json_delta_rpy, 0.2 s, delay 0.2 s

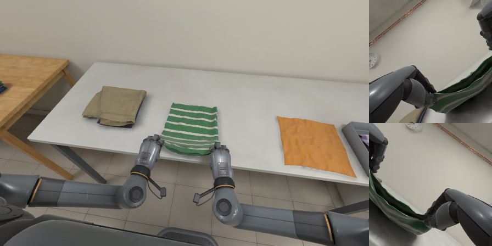R 445 -55 903, 76 9 -64, 64 9 77, 0, tips 16 37 125, 24 52 125, 6 54 126, -13 47 121. L 444 158 907, 77 -4 -63, -63 5 -77, 0, tips 17 -37 125, 24 -53 126, 6 -52 125, -13 -47 121. Base. Head 9 52. Camera 125 11 1465, 61 9 -78, 15 -99 0

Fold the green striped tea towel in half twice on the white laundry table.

{"right": {"position": {"x": 6.5, "y": -0.7, "z": 10.1}, "rotation": {"roll": -0.1, "pitch": 4.0, "yaw": 0.0}}, "left": {"position": {"x": 7.0, "y": 0.3, "z": 10.5}, "rotation": {"roll": 0.3, "pitch": 4.1, "yaw": 0.3}}}
